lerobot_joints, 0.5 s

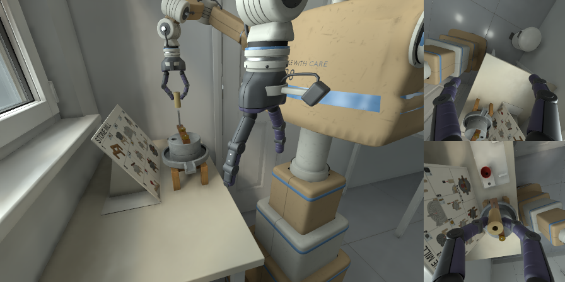R joints 139 49 -133 108 -78 28 -17, 360 -387 312, 0 1 -100, -92 40 1, 20, tips 0 -18 146, 0 19 146. L joints 124 17 -112 105 -70 28 14, 369 159 297, 0 0 -100, 95 30 0, 126, tips 0 73 146, 0 -72 147. Torso joints 576. Base. Camera 560 390 469, -37 -83 -42, -91 42 -3
{"right_j1.pos": 139.5, "right_j2.pos": 48.9, "right_j3.pos": -132.8, "right_j4.pos": 107.6, "right_j5.pos": -78.1, "right_j6.pos": 27.9, "right_j7.pos": -16.8, "right_grip.pos": 16, "right_thumb_x.pos": 0.0, "right_thumb_y.pos": -17.6, "right_thumb_z.pos": 146.0, "right_index_x.pos": 0.0, "right_index_y.pos": 19.2, "right_index_z.pos": 146.3, "left_j1.pos": 124.5, "left_j2.pos": 17.3, "left_j3.pos": -112.1, "left_j4.pos": 105.4, "left_j5.pos": -70.5, "left_j6.pos": 28.2, "left_j7.pos": 14.2, "left_grip.pos": 100, "left_thumb_x.pos": 0.0, "left_thumb_y.pos": 73.1, "left_thumb_z.pos": 146.2, "left_index_x.pos": 0.0, "left_index_y.pos": -72.3, "left_index_z.pos": 146.8, "t1.pos": 576.1, "forward.pos": 0.0, "left.pos": 0.0, "turn_left.pos": 0.0}

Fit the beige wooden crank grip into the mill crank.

{"right_j1.pos": 137.2, "right_j2.pos": 49.9, "right_j3.pos": -133.3, "right_j4.pos": 107.0, "right_j5.pos": -76.6, "right_j6.pos": 26.7, "right_j7.pos": -17.5, "right_grip.pos": 4, "right_thumb_x.pos": 0.0, "right_thumb_y.pos": -12.7, "right_thumb_z.pos": 144.5, "right_index_x.pos": 0.0, "right_index_y.pos": 11.4, "right_index_z.pos": 143.8, "left_j1.pos": 124.4, "left_j2.pos": 17.3, "left_j3.pos": -112.1, "left_j4.pos": 105.4, "left_j5.pos": -70.5, "left_j6.pos": 28.2, "left_j7.pos": 14.2, "left_grip.pos": 100, "left_thumb_x.pos": 0.0, "left_thumb_y.pos": 73.7, "left_thumb_z.pos": 146.2, "left_index_x.pos": 0.0, "left_index_y.pos": -72.9, "left_index_z.pos": 146.9, "t1.pos": 576.1, "forward.pos": 0.0, "left.pos": 0.0, "turn_left.pos": 0.0}
